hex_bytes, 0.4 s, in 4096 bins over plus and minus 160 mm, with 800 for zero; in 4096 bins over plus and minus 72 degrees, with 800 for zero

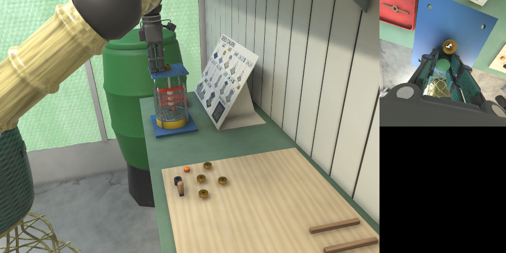R -137 311 1050, 0 100 0, 23 1 -97, 27. Base. Camera 555, -3 47 88, 100 6 0

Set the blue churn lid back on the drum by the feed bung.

8007F986C800800800FFF800800800
